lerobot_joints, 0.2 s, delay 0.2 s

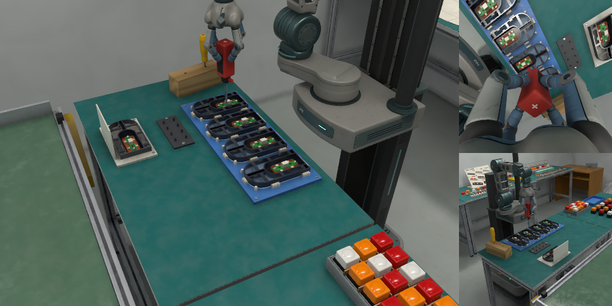R joints 71 -71 -15 117 -2 78 79, 369 -153 1069, 0 1 -100, 22 -98 -1, 36, tips 0 -27 156, 26 0 157, 0 27 156, -28 0 156. Torso joints 581. Base. Camera 936 941 1675, -37 -69 -62, -88 47 -1
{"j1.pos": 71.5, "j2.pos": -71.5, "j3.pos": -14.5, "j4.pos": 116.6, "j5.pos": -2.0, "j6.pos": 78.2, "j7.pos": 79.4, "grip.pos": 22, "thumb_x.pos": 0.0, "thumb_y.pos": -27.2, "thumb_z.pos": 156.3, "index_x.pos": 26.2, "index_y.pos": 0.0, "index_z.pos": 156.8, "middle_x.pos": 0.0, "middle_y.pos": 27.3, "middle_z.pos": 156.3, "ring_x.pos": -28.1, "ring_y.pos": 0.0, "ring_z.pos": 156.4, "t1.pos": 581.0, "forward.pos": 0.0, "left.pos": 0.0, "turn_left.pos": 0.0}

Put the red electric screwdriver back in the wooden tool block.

{"j1.pos": 80.7, "j2.pos": -63.9, "j3.pos": -5.1, "j4.pos": 107.3, "j5.pos": 0.5, "j6.pos": 77.8, "j7.pos": 62.4, "grip.pos": 13, "thumb_x.pos": 0.0, "thumb_y.pos": -5.8, "thumb_z.pos": 145.8, "index_x.pos": -7.8, "index_y.pos": -9.0, "index_z.pos": 135.8, "middle_x.pos": 1.0, "middle_y.pos": 1.3, "middle_z.pos": 142.3, "ring_x.pos": 4.9, "ring_y.pos": -10.0, "ring_z.pos": 137.4, "t1.pos": 581.6, "forward.pos": -0.2, "left.pos": 0.0, "turn_left.pos": 0.0}
